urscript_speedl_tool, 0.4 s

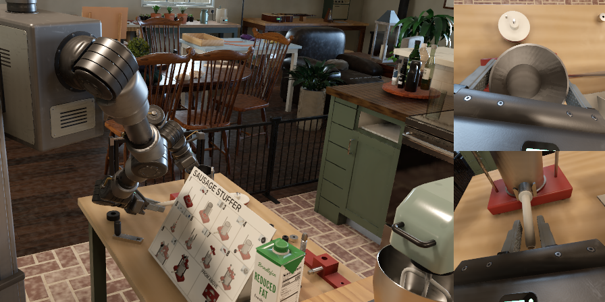R -180 799 1508, 77 43 47, 52 0 -86, 29. L -37 720 1591, 57 81 14, 23 0 -97, 110. Base. Camera 852, 2 36 93, 100 -7 0

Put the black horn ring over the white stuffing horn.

speedl(in_tool([0.028, 0.013, -0.129, 0.31, -0.46, 0.40]), a=5) # right
rq_move(189) # right
speedl(in_tool([0.000, 0.000, 0.000, 0.00, 0.00, 0.00]), a=5) # left
rq_move(0) # left
set_base([0.000, 0.000, 0.000])
